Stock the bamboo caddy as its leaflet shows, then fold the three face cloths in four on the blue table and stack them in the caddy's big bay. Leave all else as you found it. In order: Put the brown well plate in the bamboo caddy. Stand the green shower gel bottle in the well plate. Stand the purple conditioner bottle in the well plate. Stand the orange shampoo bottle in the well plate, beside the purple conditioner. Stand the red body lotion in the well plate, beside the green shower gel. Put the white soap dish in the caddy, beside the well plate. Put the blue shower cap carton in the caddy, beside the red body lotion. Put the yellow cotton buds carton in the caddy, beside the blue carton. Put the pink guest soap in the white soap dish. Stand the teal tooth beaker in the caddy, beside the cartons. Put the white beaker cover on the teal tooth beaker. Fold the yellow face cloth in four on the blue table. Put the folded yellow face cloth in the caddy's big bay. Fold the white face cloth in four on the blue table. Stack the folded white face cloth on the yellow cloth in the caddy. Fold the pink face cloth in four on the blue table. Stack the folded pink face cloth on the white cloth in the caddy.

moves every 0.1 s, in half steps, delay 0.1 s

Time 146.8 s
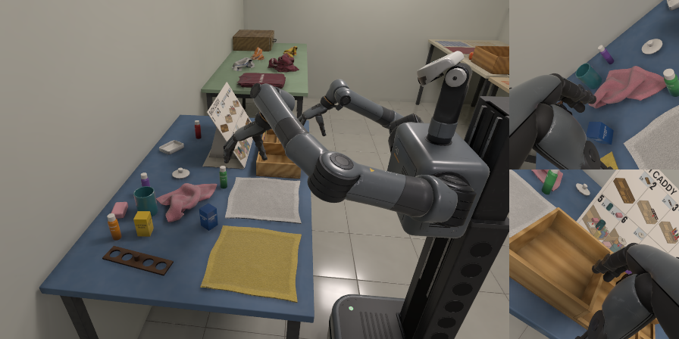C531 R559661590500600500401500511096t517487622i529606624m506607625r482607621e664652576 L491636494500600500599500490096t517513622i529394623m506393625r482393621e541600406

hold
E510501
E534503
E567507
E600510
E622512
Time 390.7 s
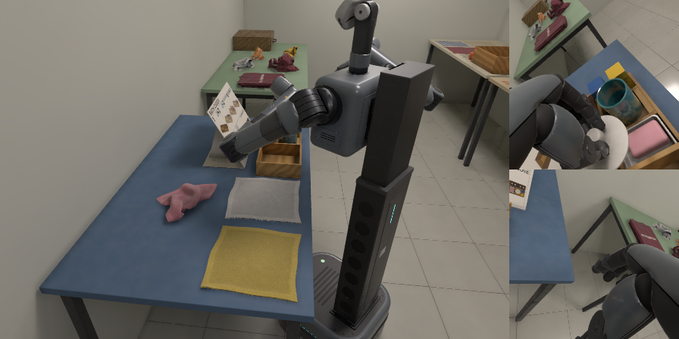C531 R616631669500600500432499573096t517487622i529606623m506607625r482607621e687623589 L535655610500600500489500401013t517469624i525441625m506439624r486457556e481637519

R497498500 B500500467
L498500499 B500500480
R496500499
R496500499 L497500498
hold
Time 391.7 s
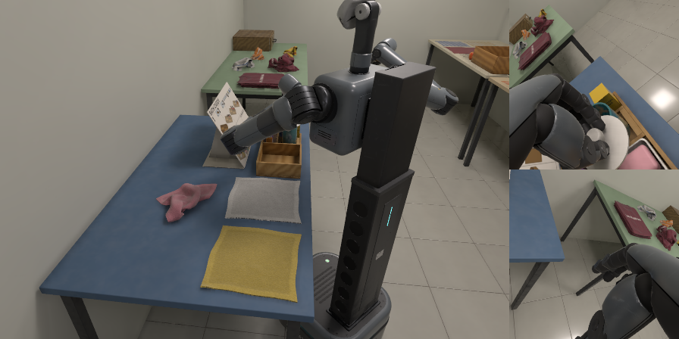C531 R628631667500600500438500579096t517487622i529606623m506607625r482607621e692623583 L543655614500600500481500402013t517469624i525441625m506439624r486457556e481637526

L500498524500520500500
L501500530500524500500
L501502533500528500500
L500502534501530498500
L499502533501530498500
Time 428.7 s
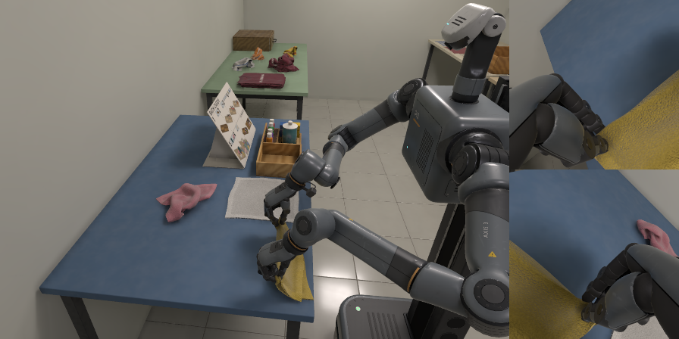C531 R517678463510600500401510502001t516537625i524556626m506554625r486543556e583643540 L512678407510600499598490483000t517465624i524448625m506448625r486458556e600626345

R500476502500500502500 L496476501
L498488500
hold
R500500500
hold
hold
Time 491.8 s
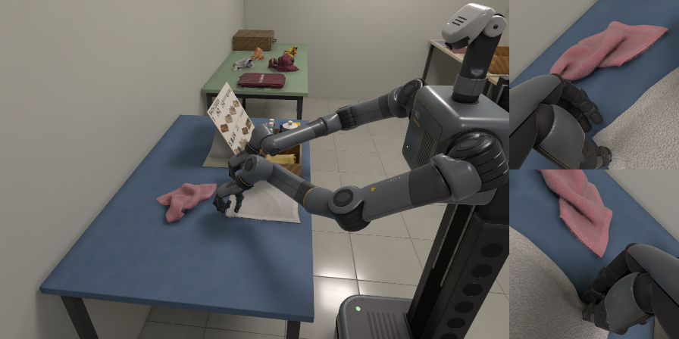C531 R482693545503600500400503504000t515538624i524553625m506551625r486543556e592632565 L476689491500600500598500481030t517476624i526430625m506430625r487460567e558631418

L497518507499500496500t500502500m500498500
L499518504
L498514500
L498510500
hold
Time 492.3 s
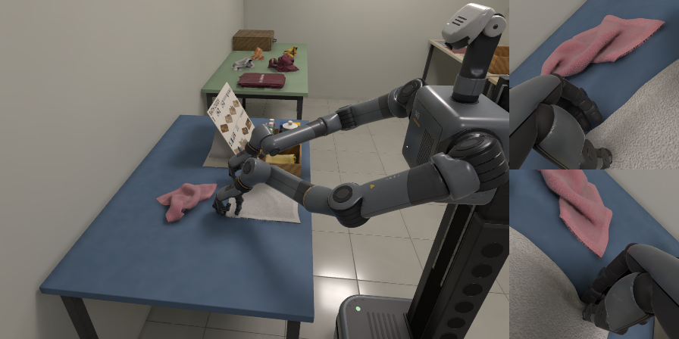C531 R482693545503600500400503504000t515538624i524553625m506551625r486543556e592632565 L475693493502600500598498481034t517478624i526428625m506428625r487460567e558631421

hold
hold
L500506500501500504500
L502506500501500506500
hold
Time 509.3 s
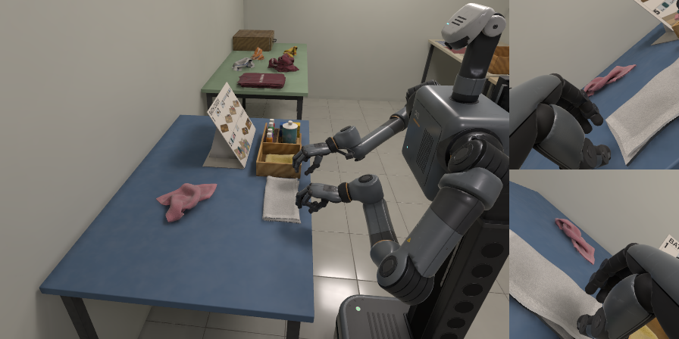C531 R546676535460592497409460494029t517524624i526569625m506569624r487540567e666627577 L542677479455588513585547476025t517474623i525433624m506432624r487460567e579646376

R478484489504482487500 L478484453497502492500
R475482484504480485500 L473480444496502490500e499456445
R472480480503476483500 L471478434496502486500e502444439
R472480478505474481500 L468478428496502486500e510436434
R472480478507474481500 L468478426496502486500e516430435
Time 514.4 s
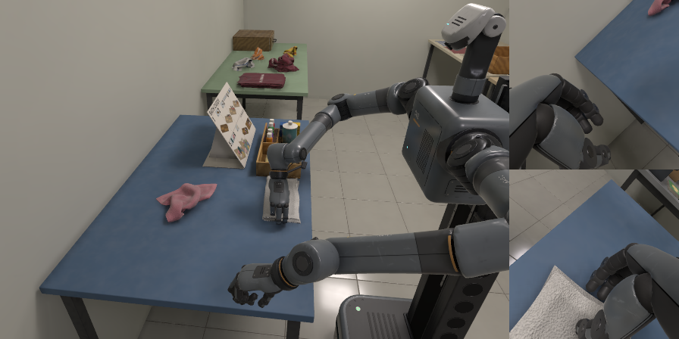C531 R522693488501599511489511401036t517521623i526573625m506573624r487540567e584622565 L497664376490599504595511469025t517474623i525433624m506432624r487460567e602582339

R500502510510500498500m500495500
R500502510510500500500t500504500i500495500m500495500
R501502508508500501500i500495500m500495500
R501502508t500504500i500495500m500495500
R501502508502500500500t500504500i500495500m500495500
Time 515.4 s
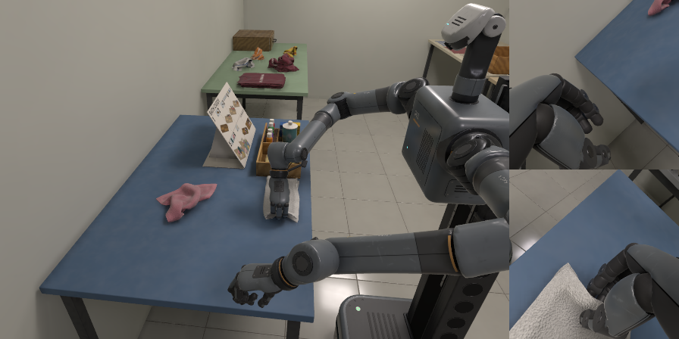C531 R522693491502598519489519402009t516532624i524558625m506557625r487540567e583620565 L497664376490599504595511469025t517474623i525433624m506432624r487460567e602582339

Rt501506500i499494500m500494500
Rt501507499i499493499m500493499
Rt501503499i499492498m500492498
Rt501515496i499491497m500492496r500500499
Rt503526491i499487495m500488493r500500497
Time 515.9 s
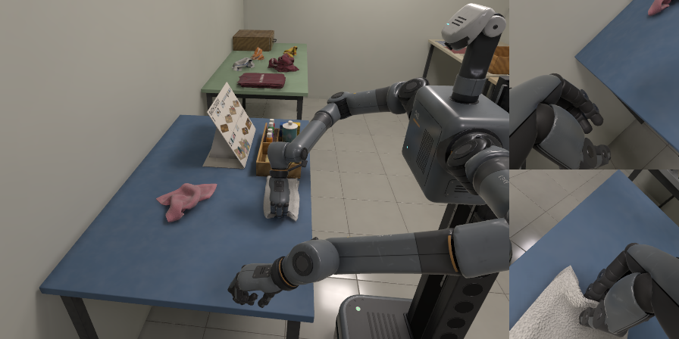C531 R522693491502598519489519402004t516532625i524552625m506552626r487540567e583620565 L497664376490599504595511469025t517474623i525433624m506432624r487460567e602582339

Rt504534486i499484493m500486491
Rr500500497
Rr500500497
R500496498m500485491r500500497
R499488494498500500500r500500497
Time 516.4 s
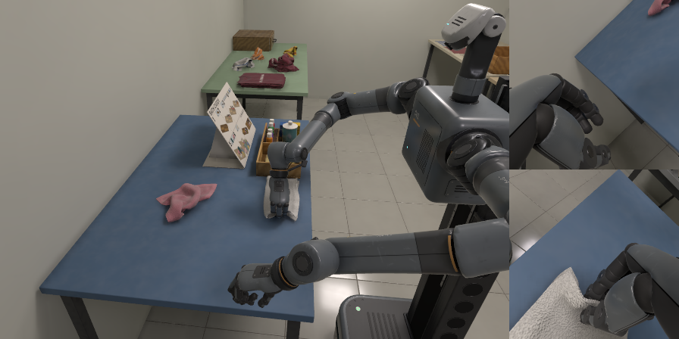C531 R522693491502598519489519402001t516534624i524552625m506552626r487540562e583620565 L497664376490599504595511469025t517474623i525433624m506432624r487460567e602582339

R499482492r500500497
R498478490498500500500
R498476490496500501500r500501498
R500478490
R501486494r500501499
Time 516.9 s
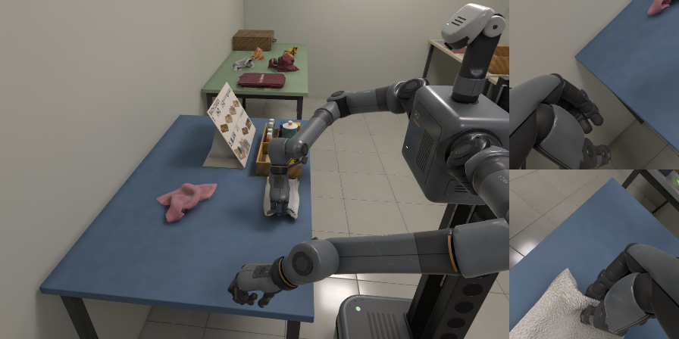C531 R522687489502599516489516402001t516534624i524552625m506552626r487541558e583618566 L497664376490599504595511469025t517474623i525433624m506432624r487460567e602582339

Rr500501499
Rr500501499
Rr500501499
R500500500498500500500
R498500486
R497500468498500500500
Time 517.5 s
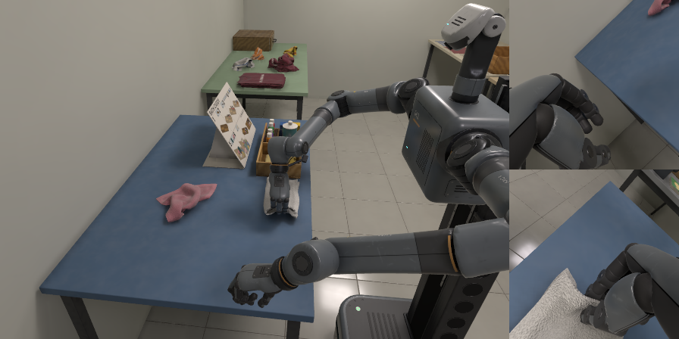C531 R522687488502599515489515402001t516534624i524552625m506552626r486543556e583618566 L497664376490599504595511469025t517474623i525433624m506432624r487460567e602582339

R496500448496500501500
R494500436494500501500e474508466
R492500426494500501500
R491498418494500501500
R492500414494500501500
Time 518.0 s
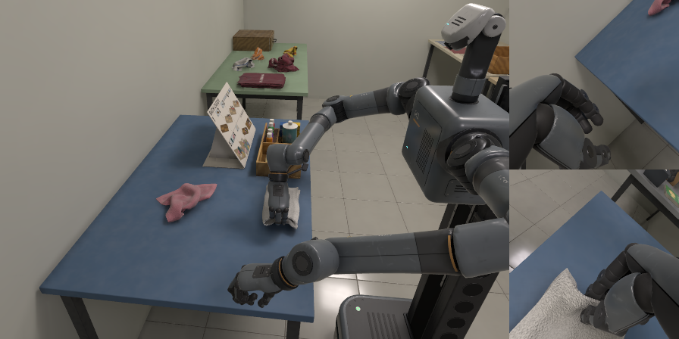C531 R520687472501599511489511401001t516535624i524552625m506552626r486543556e577621558 L497664376490599504595511469025t517474623i525433624m506432624r487460567e602582339

R492498412492500501500
R492498414492500501500
R493496416490500502500
R494494422490500502500
R493494432492500501500
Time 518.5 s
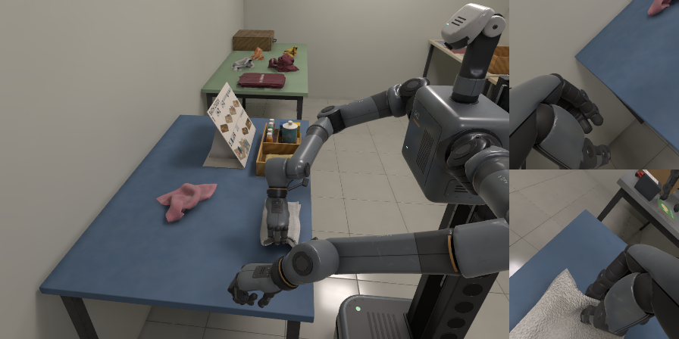C531 R517686448501600504490504401001t516535624i524552625m506552626r486543556e570625542 L497664376490599504595511469025t517474623i525433624m506432624r487460567e602582339

R495496446494500501500
R495494458494502503500e491500471
R497484480490502504500e498496498
R501470504484500503500
R504462524478500502500
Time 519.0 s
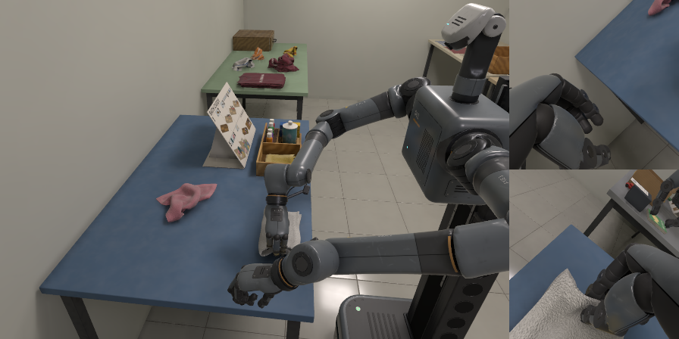C531 R516683437499600495489495401001t516535624i524552625m506552626r486543556e568626535 L497664376490599504595511469025t517474623i525433624m506432624r487460567e602582339

R504458536474500502500
R505460546472500502500
R506464552472500502500
R505474554472498502500
R505486556470498503500
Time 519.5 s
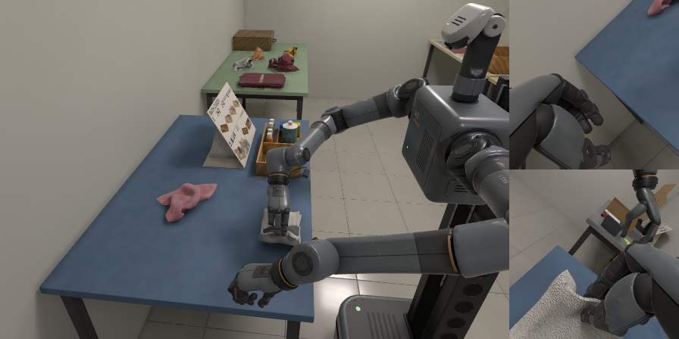C531 R517673447497596473489473404000t516535624i524552625m506553626r486543556e576628549 L497664376490599504595511469025t517474623i525433624m506432624r487460567e602582339

R505494556468500501500
R505496554466500501500
R505500554468500503500
R505504556468500503500
R506512560470498503500e550536510
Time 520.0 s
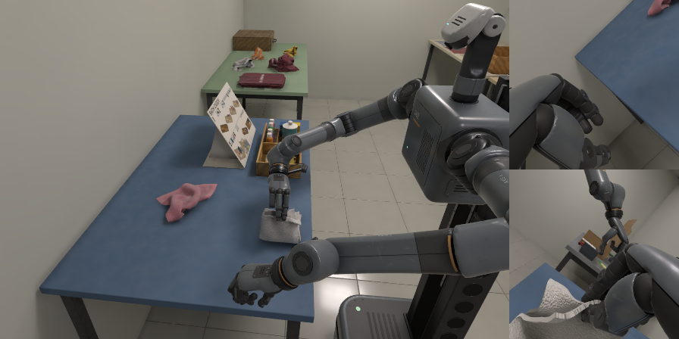C531 R519671461493584446491446417000t516536624i524552625m506553626r486543556e590637559 L497664376490599504595511469025t517474623i525433624m506432624r487460567e602582339

R506522560472498502500e545534503
R505530556474500502500e539534494
R506534550476500502500e532534487
R504534540480500501500e521528482
R503534530484500501500e511520482
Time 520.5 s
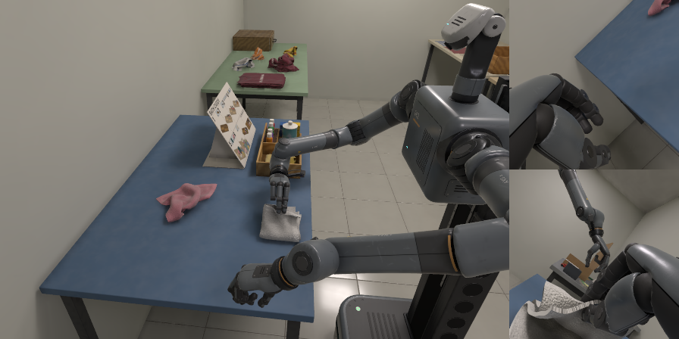C531 R520678476491568427493427432000t516536624i524553626m506553626r486543556e602646559 L497664376490599504595511469025t517474623i525433624m506432624r487460567e602582339

R502530522488500500500e503514483
R501526516490498500500e500512486
R501516508
hold
R500500500
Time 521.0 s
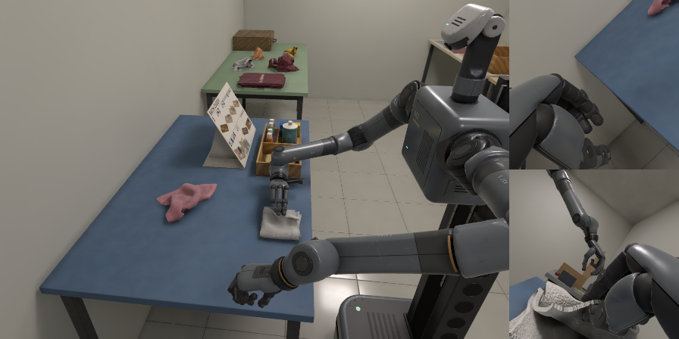C531 R521684480492561421493421439000t516537624i524553626m506553626r486543556e604650556 L497664376490599504595511469025t517474623i525433624m506432624r487460567e602582339

hold
R500500502
R501500508498500500500
R503500516494502501500
R503502520492502501500
R503502522490500502500
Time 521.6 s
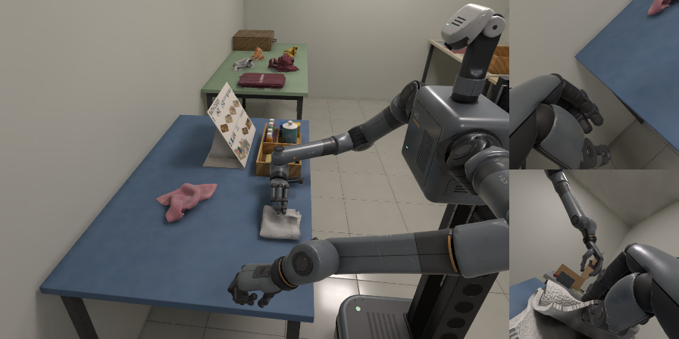C531 R521684482491559420493420441000t516537624i524553626m506553626r486543556e604651556 L497664376490599504595511469025t517474623i525433624m506432624r487460567e602582339

R502502522492500501500
R503502520492500501500
R502502512
hold
hold
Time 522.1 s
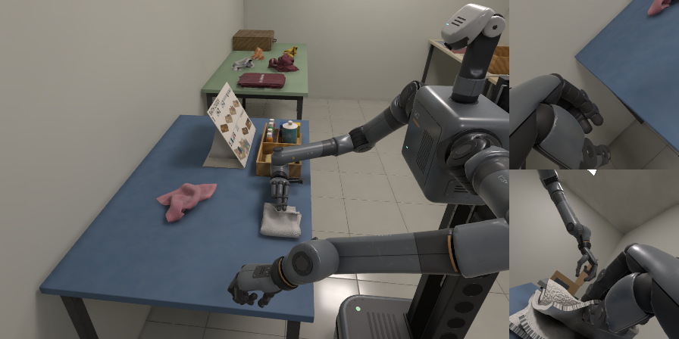C531 R522684486490554417494416446000t516537624i524553626m506553626r486543556e606652555 L497664376490599504595511469025t517474623i525433624m506432624r487460567e602582339

hold
Rt504528488m500485491
Rt503518493i499492496m500493494r500499503
Rt502501498i501506499m500506498r500497506
Rt501490500i501513499m500513498r500499507
Rt501487501i501513499m500513499r500499506
Rt500488501i501511499m500510500r500500505
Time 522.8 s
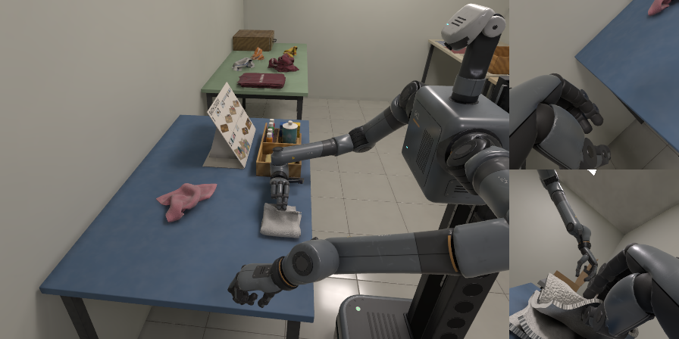C531 R522684486491554417494416446018t517530623i525564625m506565624r487541564e605652555 L497664376490599504595511469025t517474623i525433624m506432624r487460567e602582339

Rt500495500i500504500m500503500
Rt500499500
Rt500501500
Ri500499500
hold
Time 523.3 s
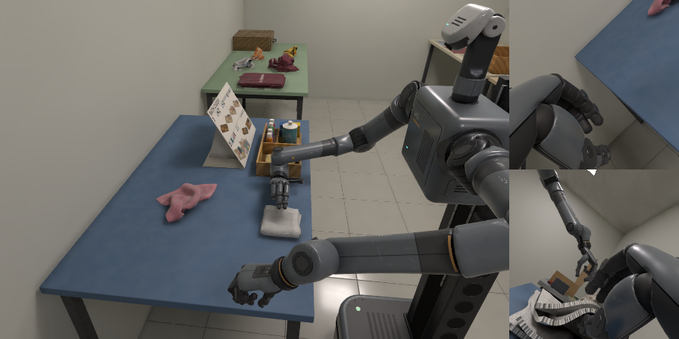C531 R522684486491554417494416446026t517526624i525568625m506568624r487540567e605652555 L497664376490599504595511469025t517474623i525433624m506432624r487460567e602582339

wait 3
R502496512504500499500
R503494522510500498500
R504492528512500498500
R503492530512500498500
R503490532514500500500
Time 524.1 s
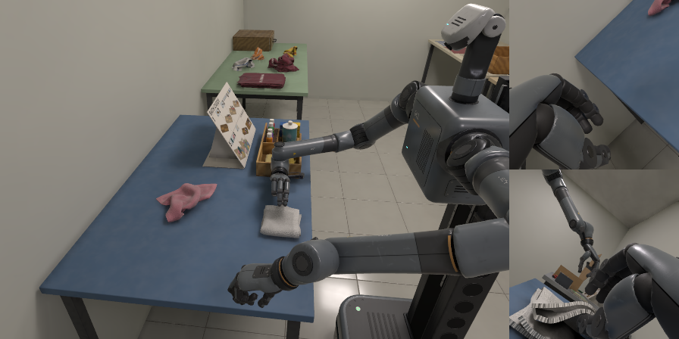C531 R522683491491560420493420440026t517526624i525568625m506568624r487540567e607650558 L497664376490599504595511469025t517474623i525433624m506432624r487460567e602582339

R502492528512498500500e504478526
R501496518508500499500
R501498506
hold
hold
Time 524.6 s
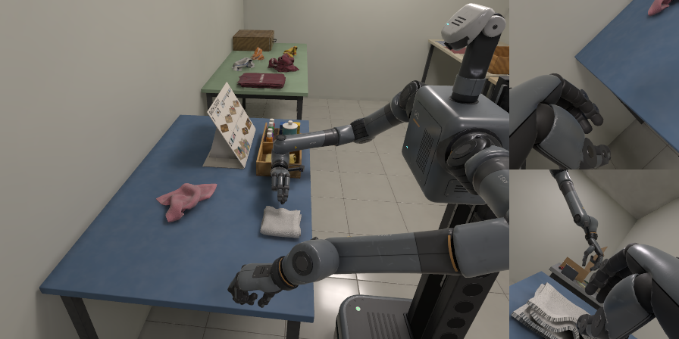C531 R523682496492566425492425435026t517526624i525568625m506568624r487540567e608646563 L497664376490599504595511469025t517474623i525433624m506432624r487460567e602582339

R505492503506506499500t500497500i500503500m500503500
R507482507512514496500t500491500i501509500m500509500
R511476508515518495500t500488500i501512500m500512500
R515474506517522495500
R515476504521524493500
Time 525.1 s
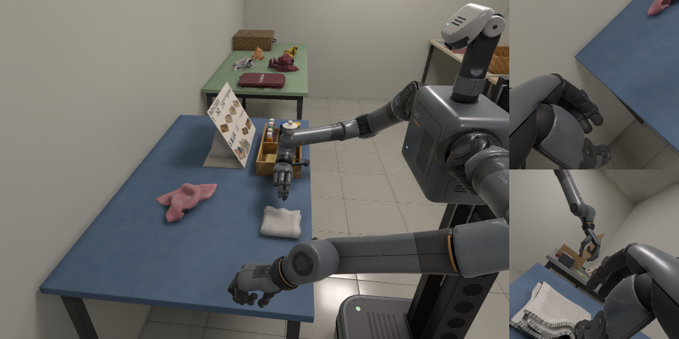C531 R524678498486573433483431429045t517516624i526578625m506578624r487540567e613643569 L497664376490599504595511469025t517474623i525433624m506432624r487460567e602582339

R512478500521524493500
R512482498521524493500e521440545
R512486498521526493500e513430544
R512492496517526493500e504428538
R511498494515528494500e499430531
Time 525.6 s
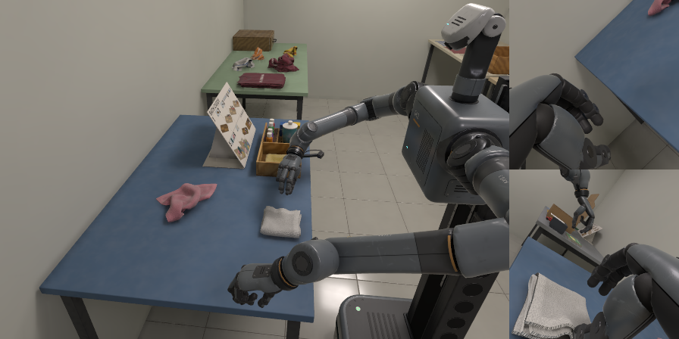C531 R527674498477586454459449424050t517513624i527580625m506580624r487540567e620625583 L497664376490599504595511469025t517474623i525433624m506432624r487460567e602582339

R509500494511528494500e501448520
R509498491505524495500e513492506
R510498486503524495500e535546488
R509498482505528493500e550590468
R505498483507534493500e553608449
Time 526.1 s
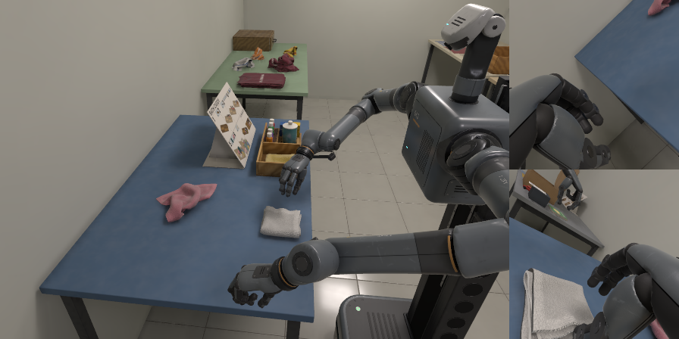C531 R530673496474590465442456431050t517513624i527580625m506580624r487540567e623623584 L497664376490599504595511469025t517474623i525433624m506432624r487460567e602582339

R503500483509536494500e545606438
R503500481509536494500e534594432
R503500479507534493500e523582427
R503500479507534491500
R502502477509534491500
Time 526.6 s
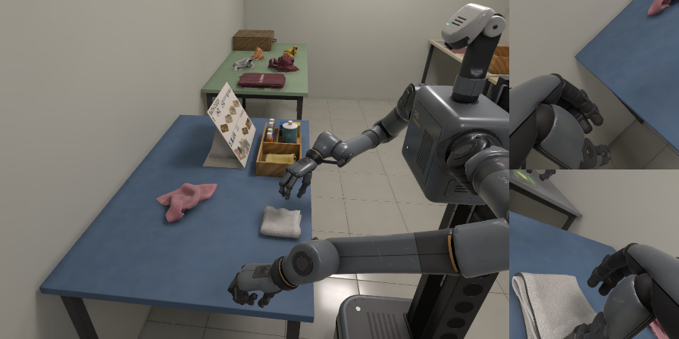C531 R532673490472594479421465450050t517513624i527580625m506580624r487540567e634648569 L497664376490599504595511469025t517474623i525433624m506432624r487460567e602582339

R500502478509532492500
R498504478505532495500
R499508480503534495500
R499514480501534496500
R498518478502534498500
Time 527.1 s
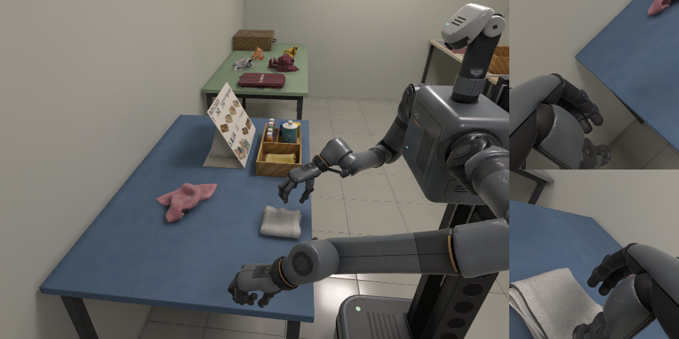C531 R532674484473596492407472476050t517513624i527580625m506580624r487540567e633661550 L497664376490599504595511469025t517474623i525433624m506432624r487460567e602582339

R498524478502532498500
R498526478502530498500
R499524480500528498500
R499522482500524498500
R500518486502518498500
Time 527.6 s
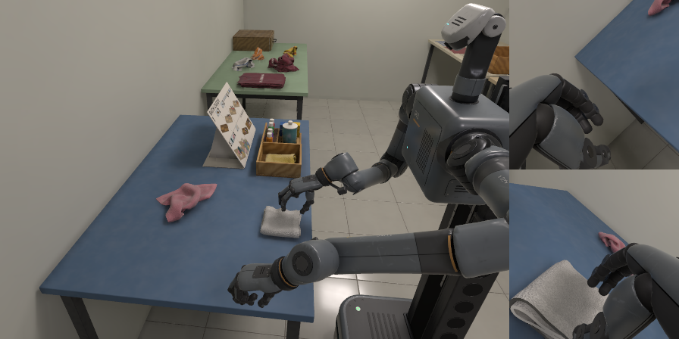C531 R531681479474596500404474503050t517513624i527580625m506580624r487540567e634667534 L497664376490599504595511469025t517474623i525433624m506432624r487460567e602582339

R498512490502514500500
hold
hold
hold
R502514500
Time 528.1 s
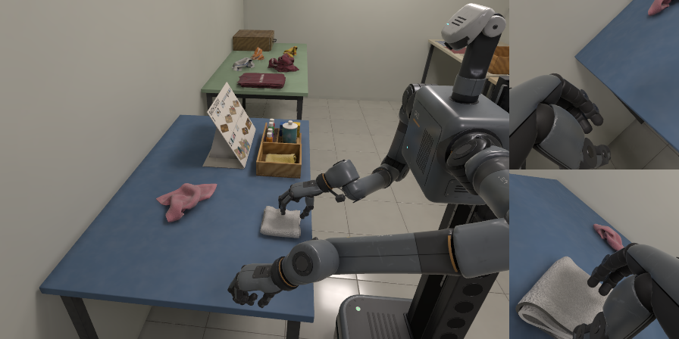C531 R531683477474597503404474510050t517513624i527580625m506580624r487540567e633668528 L497664376490599504595511469025t517474623i525433624m506432624r487460567e602582339

R502528498
R504534497
R504530497
R502526498
R502520498
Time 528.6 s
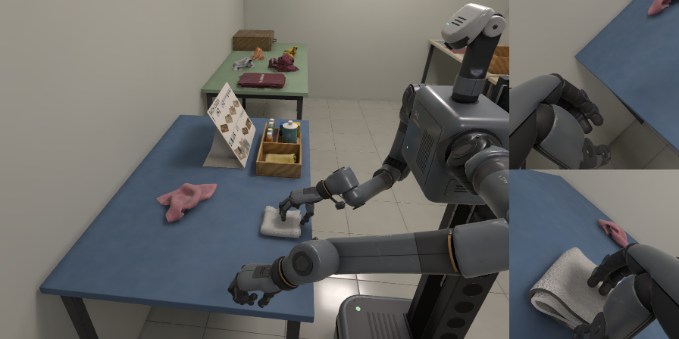C531 R532690476474597503404474510050t517513624i527580625m506580624r487540567e635668529 L497664376490599504595511469025t517474623i525433624m506432624r487460567e602582339

R502512500
hold
Rt500499500
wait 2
R498504500500500498500
R498504500499500494500t500498500
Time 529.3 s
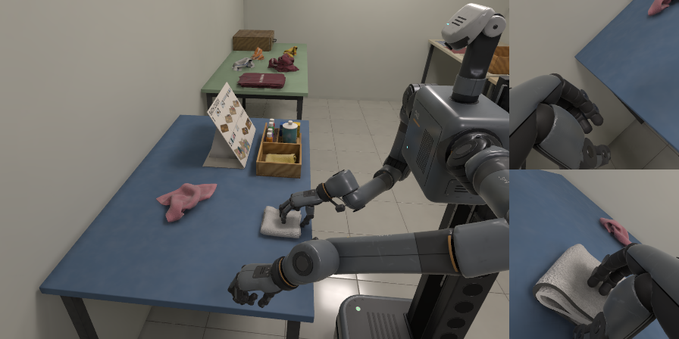C531 R532692476474597503404474510050t517514623i527580625m506580624r487540567e636668529 L497664376490599504595511469025t517474623i525433624m506432624r487460567e602582339

hold
hold
hold
R500504500499500496500
R500504500499500494500
R500504500499500494500m500500501
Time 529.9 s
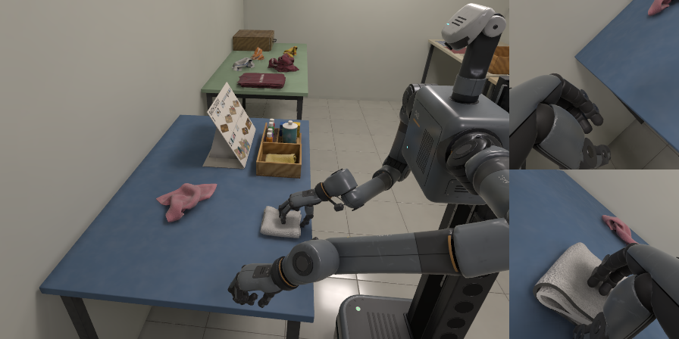C531 R532692476478597503403478510050t517514623i527580625m506580624r487540567e635668528 L497664376490599504595511469025t517474623i525433624m506432624r487460567e602582339

Rt500497501
R500502500
hold
R500504500500500502500t500502500i500497500m500497500
R496504501501500506500t500504499i500495500m500494499
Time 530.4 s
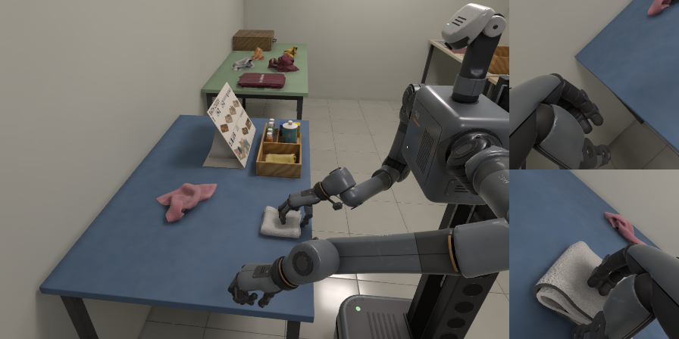C531 R532692476480598502403480511051t517513624i527580625m506580625r487540567e634668527 L497664376490599504595511469025t517474623i525433624m506432624r487460567e602582339

R492506501502500512500
R492506501502500514500t500505500i500495500m500495500
R494506501502500512500t500504500i500495500m500496500
R492506501500500512500i500495500m500496500
R492508503502500512500t500504500i500495500m500495500
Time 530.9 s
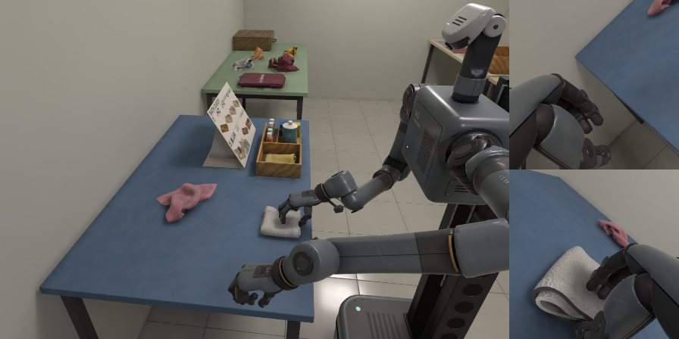C531 R530692476471596503405471510039t517518623i526574625m506573624r487540567e635668529 L497664376490599504595511469025t517474623i525433624m506432624r487460567e602582339

R492508503502502512500t500504500i500495500m500495500
R492508503502502514500i500495500m500495500
R492508503503500518500t500503500i500495500m500495500
R494508503503500520500t500502501i500495500m500495500
R494508503503500522500t500502501i500495500m500495500
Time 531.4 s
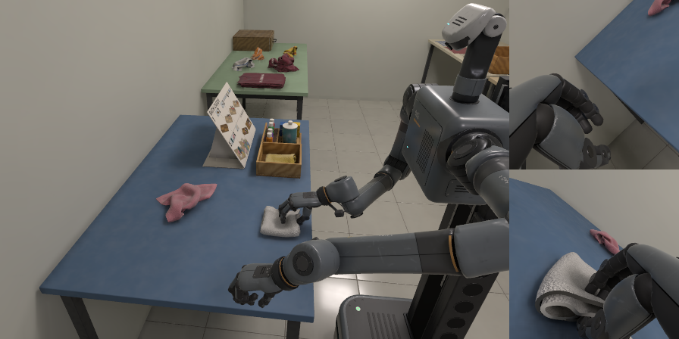C531 R528692476460591504409459510025t517524623i525566625m506566624r487540567e637668531 L497664376490599504595511469025t517474623i525433624m506432624r487460567e602582339

R496508503502500522500t500502501i500495500m500495500
R496510501501500520500t500503500i499494500m500495500
R496510501503500516500t500504500i499494500m500494500
R496508501502500510500t500504500i499493499m500494499
Rt500498500i499492499m500493499
